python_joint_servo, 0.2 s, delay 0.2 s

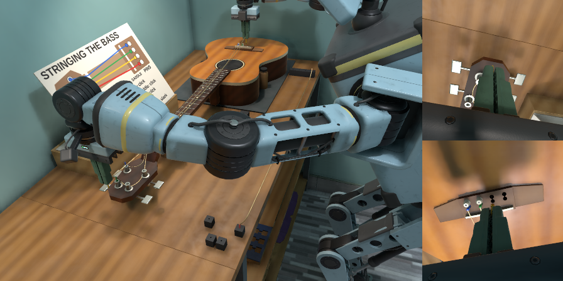R joints 136 49 -100 61 -82 97 101, 608 -453 161, -1 0 -100, -100 0 1, 3. L joints 127 49 -82 48 -95 102 89, 612 515 161, 1 -1 -100, 100 0 1, 2. Torso joints 364. Base. Camera 114 939 676, 37 -72 -59, -91 -40 -8
right.servo_j([2.373, 0.852, -1.750, 1.057, -1.429, 1.695, 1.764])
right.gripper.move(0.003)
left.servo_j([2.223, 0.852, -1.438, 0.844, -1.655, 1.788, 1.560])
left.gripper.move(0.002)
torso.move(0.364)
base.move(0.000, 0.000, 0.000)

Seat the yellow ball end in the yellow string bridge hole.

right.servo_j([2.343, 0.863, -1.751, 1.078, -1.435, 1.663, 1.773])
right.gripper.move(0.000)
left.gripper.move(0.000)
